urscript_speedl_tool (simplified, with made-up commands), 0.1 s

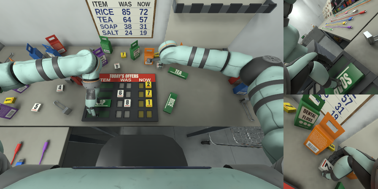R 110 487 441, 0 100 0, 14 0 99, 25, tips 13 19 104, 19 55 105, 4 56 105. L -203 464 166, -1 100 -4, 0 4 100, 44, tips 13 -10 105, 18 -67 106, 4 -67 105. Base. Head 0 54. Camera 502, 0 89 45, 100 0 0

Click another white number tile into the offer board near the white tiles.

right: speedl(in_tool([-0.002, -0.003, -0.002, 0.00, 0.00, 0.00]), a=5)
right: rq_move(224)
right: set_thumb([0.000, 0.000, 0.000])
right: set_index([0.000, 0.000, 0.000])
right: set_middle([0.000, 0.000, 0.000])
left: speedl(in_tool([-0.007, -0.005, 0.040, 0.06, 0.01, 0.00]), a=5)
left: rq_move(118)
left: set_thumb([0.000, 0.000, 0.000])
left: set_index([0.000, 0.000, 0.000])
left: set_middle([0.000, 0.000, 0.000])
set_base([0.000, 0.000, 0.00])
set_head([0.00, 0.00])
